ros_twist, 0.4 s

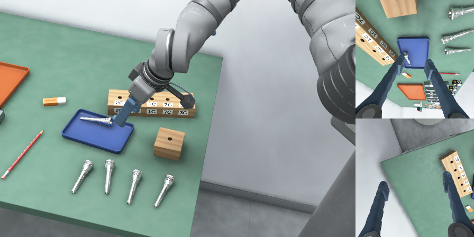R 558 136 230, 0 0 -100, -65 76 0, 124. L 404 484 124, 37 21 -91, -51 86 -1, 46. Camera -210 780 767, 59 -43 -69, -50 -86 11

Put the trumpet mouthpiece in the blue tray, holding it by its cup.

finished: true
